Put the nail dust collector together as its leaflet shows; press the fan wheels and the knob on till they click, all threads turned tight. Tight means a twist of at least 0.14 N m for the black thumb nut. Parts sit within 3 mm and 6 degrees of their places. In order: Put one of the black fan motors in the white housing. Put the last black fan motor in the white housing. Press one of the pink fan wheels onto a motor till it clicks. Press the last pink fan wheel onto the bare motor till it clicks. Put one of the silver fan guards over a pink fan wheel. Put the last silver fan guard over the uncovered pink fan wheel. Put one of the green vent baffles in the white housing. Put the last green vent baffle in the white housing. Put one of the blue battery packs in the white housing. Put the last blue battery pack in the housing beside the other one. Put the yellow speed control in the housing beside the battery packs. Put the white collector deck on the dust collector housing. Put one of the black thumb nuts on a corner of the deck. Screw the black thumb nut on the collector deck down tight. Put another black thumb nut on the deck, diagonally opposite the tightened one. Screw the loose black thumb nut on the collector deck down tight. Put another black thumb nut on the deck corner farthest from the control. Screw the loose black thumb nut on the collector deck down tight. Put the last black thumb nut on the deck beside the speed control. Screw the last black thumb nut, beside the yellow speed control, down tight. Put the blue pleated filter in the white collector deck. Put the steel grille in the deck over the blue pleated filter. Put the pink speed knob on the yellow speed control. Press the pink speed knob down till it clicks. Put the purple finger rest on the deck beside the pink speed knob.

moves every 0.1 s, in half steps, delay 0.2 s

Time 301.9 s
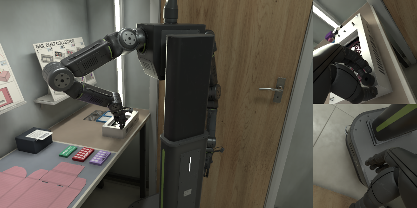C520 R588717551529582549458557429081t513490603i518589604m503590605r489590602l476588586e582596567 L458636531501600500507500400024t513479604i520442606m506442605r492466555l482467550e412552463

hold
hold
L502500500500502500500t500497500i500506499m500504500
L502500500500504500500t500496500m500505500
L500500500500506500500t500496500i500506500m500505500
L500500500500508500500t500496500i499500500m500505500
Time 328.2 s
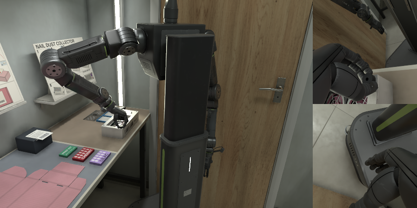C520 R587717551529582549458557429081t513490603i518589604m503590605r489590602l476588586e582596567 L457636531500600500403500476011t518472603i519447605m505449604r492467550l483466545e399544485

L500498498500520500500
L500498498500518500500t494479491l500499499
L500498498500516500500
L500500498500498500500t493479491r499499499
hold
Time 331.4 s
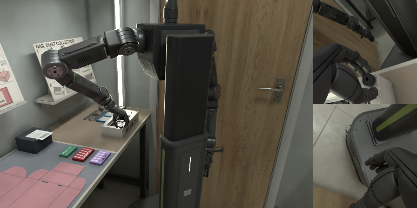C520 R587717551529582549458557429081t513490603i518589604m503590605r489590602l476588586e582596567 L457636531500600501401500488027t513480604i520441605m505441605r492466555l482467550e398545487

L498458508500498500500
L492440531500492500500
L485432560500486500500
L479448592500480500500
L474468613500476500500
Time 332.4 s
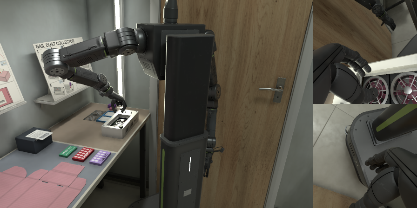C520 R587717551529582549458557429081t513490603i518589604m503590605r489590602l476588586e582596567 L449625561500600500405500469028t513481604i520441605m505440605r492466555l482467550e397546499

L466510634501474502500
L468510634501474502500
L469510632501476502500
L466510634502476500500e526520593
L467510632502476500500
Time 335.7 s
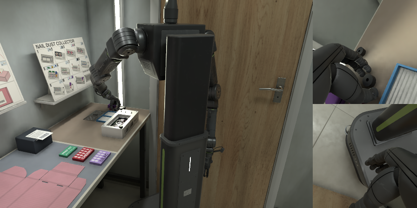C520 R588717551529582549458557429081t513490603i518589604m503590605r489590602l476588586e582596567 L432651627500600500428500431028t513481604i520441605m505440605r492466555l482467550e429568552

hold
Lt500496500i500504500m500504500
hold
Lm500504500
Lt500497500i500504500m500504500
Li500504500m500504500
Lt500497500i500504500m500504500
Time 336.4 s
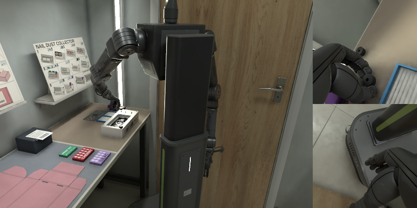C520 R588717551529582549458557429081t513490603i518589604m503590605r489590602l476588586e582596567 L432651627500600500428500431019t513477604i520445605m505445605r492466555l482467550e429568552

Li500504500m500504500
Lt500502500m500500501
Lt500497499i500501499m500501499
Lt501491498i499502499m500503498r500500498l500500498
Lt501490498
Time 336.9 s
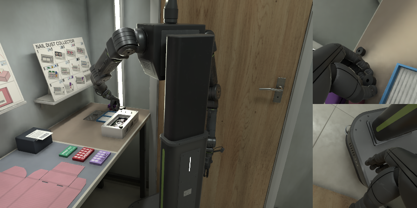C520 R588717551529582549458557429081t513490603i518589604m503590605r489590602l476588586e582596567 L432651627500600500428500431016t513478604i520449605m505448605r492466555l482467550e429568552

Lt500493498r500500497
Lt500494499i500503499l501500498
Li500504499r500500498
Lr500500498l501500498
Lt500493498i499504499m500504499r500500498l500500498
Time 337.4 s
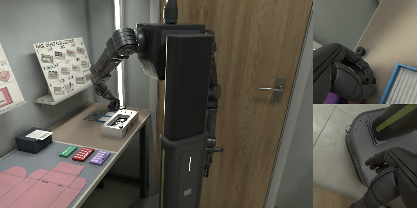C520 R588717551529582549458557429081t513490603i518589604m503590605r489590602l476588586e582596567 L432651627500600500428500431014t513475604i520449605m505448605r492466552l482467547e429568552

Lt500492498r500500498
Lm500505499r500500498l500500498
L500496498t501492498i499504499r500499498l500499498
L499476496
L499454487t501491498r500499499e441474465
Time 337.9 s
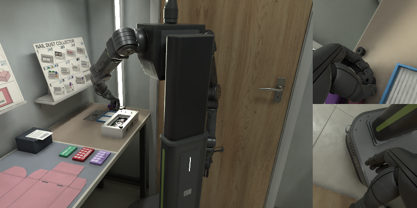C520 R588717551529582549458557429081t513490603i518589604m503590605r489590602l476588586e582596567 L432651627500600500428500431014t513475604i520449605m505448605r492466549l482466544e429568552

L499432465r500499499l500499499e408458438
L500424434500498500500i499505499
L503432400t501490497
L503450375r499499499
L504468361
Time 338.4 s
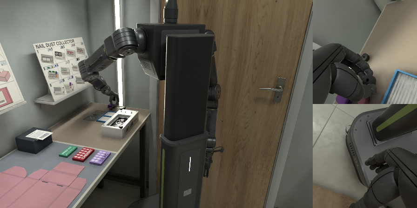C520 R588717551529582549458557429081t513490603i518589604m503590605r489590602l476588586e582596567 L431639619499600500428499430014t513475604i520449606m505448606r492465548l482465543e412561539

L503478358
L503484356e454462387
L503486356
L503486356
L503488356496500499500
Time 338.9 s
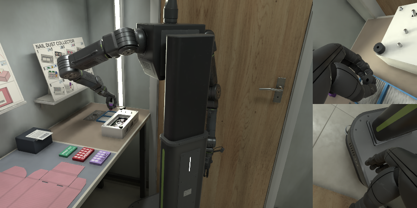C520 R588717551529582549458557429081t513490603i518589604m503590605r489590602l476588586e582596567 L432634590499600500429499430014t513475604i520449606m505448606r491464547l482465543e399552514

L501488358
L501488358
L502488360
L503488365
L502488379
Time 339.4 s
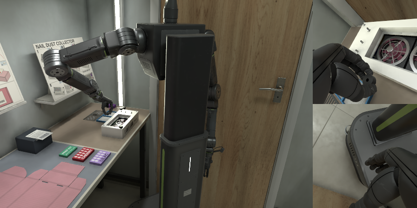C520 R587717551529582549458557429081t513490603i518589604m503590605r489590602l476588586e582596567 L432632561499600499429499430014t513475604i520449606m505448606r491464547l482465543e397543491

L502490395
L503492416
L502494436
L501496461
hold
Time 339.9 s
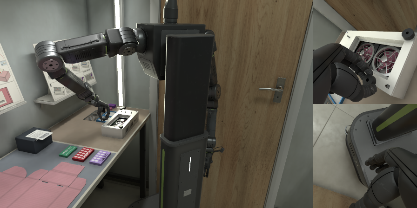C520 R587717551529582549458557429081t513490603i518589604m503590605r489590602l476588586e582596567 L432630540499600499429499430014t513475604i520449606m505448606r491464547l482465543e399534476

Lt500491498m499506498
hold
hold
L502500500500500502500
hold
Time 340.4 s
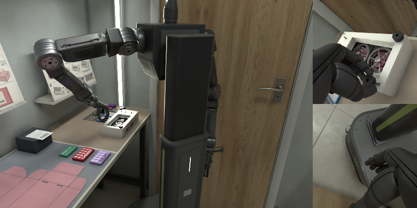C520 R587717551529582549458557429081t513490603i518589604m503590605r489590602l476588586e582596567 L432630538499600499429499430014t513475604i520449606m504449606r491464547l482465543e400533475

L502502500500500500500
L502506500500500498500
L502508500
L500510500500500498500
L500512498
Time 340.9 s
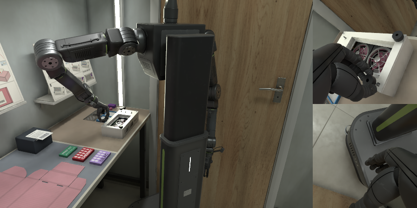C520 R587717551529582549458557429081t513490603i518589604m503590605r489590602l476588586e582596567 L432631538499600499429499430013t513475605i519449606m504449606r491464547l482465543e400533475

L502512499
L502512499
L502512500
L500512500
L502512500
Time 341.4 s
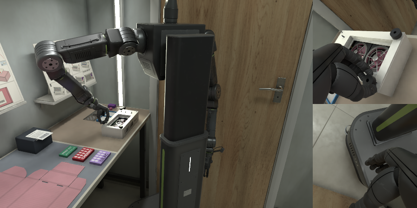C520 R587717551529582549458557429081t513490603i518589604m503590605r489590602l476588586e582596567 L432633538500600499429499430013t513475605i519449606m504449606r491464547l482465543e399535476

hold
Lt499490497i500505498m501504498
L500498500
hold
hold
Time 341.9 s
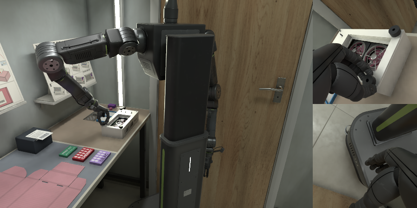C520 R587717551529582549458557429081t513490603i518589604m503590605r489590602l476588586e582596567 L432635538500600499429499430013t512475604i520449605m505448606r491464547l482465543e399536477

hold
hold
hold
L502498499502504500500t502489497i498506498m499507497
L502498499502512500500t502490497i499505498
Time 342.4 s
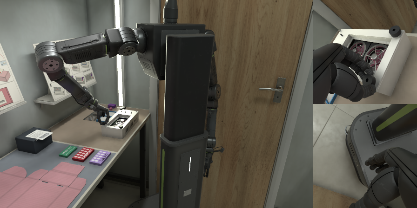C520 R587717551529582549458557429081t513490603i518589604m503590605r489590602l476588586e582596567 L432634538500600499429499430013t511474604i521449605m506447606r491464547l482465543e399536477

L500500498502548500500t502492498i499504499m500505498
L500500500500588500500
L501500502500620500500
L500498502500634500500t502490497i499505498m500505498
L500498502500638500500t502489497i499506498m499506498
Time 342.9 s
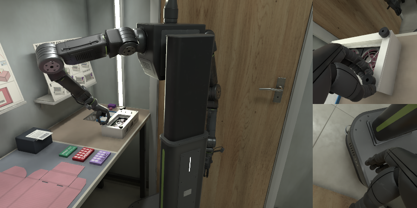C520 R588717551529582549458557429081t513490603i518589604m503590605r489590602l476588586e582596567 L432634538499600500407500464014t512475604i520449605m506448605r491464547l482465543e398539481

L500498500498638500500t502488496m499507497e492540589
L500498502498638501500
L500498502498640501500t501488496i498506498e495522604
L501498502498640501500m500506498e496504616
L501498502500640502500e495478633
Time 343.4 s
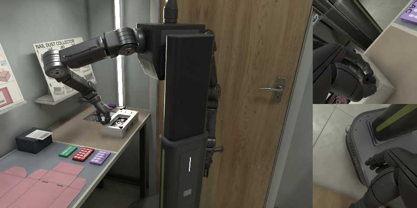C520 R587717551529582549458557429081t513490603i518589604m503590605r489590602l476588586e582596567 L432634538501600501419500558013t513474604i520449605m505449605r491464547l482465543e397547498

L500498502499638504500e501458645
L498498501499632504500e510454641
L496498501499594504500
L498498500498552501500
hold
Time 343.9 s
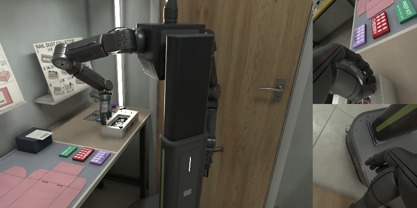C520 R588717551529582549458557429081t513490603i518589604m503590605r489590602l476588586e582596566 L432634538501600501498499600013t513474604i520449605m505448606r491464547l482465543e397541523

hold
hold
hold
L500502500501498502500t500494499i499504499m500503499
L500502500501488502500t500501500i500501500m500501500e500500500
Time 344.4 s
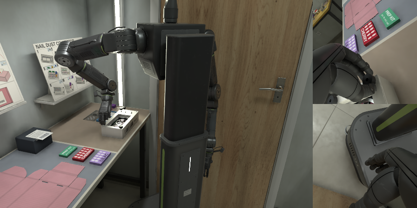C520 R587717551529582549458557429081t513490603i518589604m503590605r489590602l476588586e581596566 L432634538500600500507500600013t513474604i520449605m505448606r491464547l482465543e398540526

L500502498501452502500i500499500m500499500
L500502498500412500500t500501500i500498500m500498500
L499502498500380500500t500502500i500497500m500498500e484496426
L499502498500366500500t500503500i500497500m500497500
L499500498500362500500i500497500m500497500
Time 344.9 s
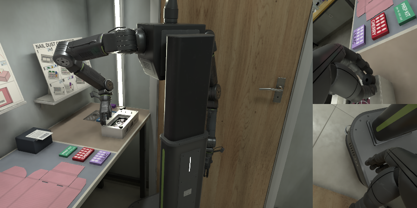C520 R588717551529582549458557429081t513490603i518589604m503590605r489590602l476588586e582596567 L432635538499600500468500595017t513476604i520446606m505446606r491464547l482465543e396540519

L500498498500360500500t500501500
L499498498502360500500i500498500m500498500r500500501l500500501e496484394
L500498498502360500500r501503503l501502503
L500498498502360499500r500502505l501502504
L500498498500360498500t500501501r500501503l500501503
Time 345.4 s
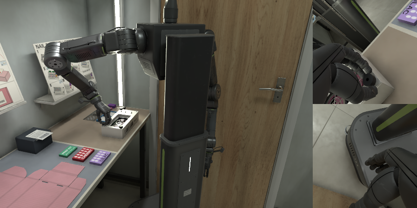C520 R587717551529582549458557429081t513490603i518589604m503590605r489590602l476588586e582596567 L432635538499600499403499525023t513478604i520443606m505442606r491465548l482465544e395538499

L500498498500360498500r500500502l500501503
L501498496502368500500t500501500m501500499r500500502l500500503
L500496498502404500500l501500503
Lr500500502
L504496501502480499500r500500502l500500501
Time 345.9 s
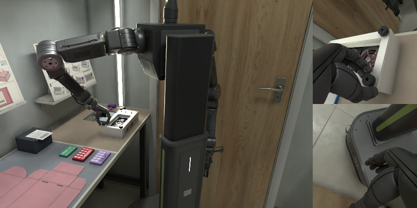C520 R587717551529582549458557429081t513490603i518589604m503590605r489590602l476588586e582596567 L432635538500600499422499437024t513479605i520442606m505442605r492466553l482467549e397534481

hold
Lr500500502
Lr500500501
hold
hold
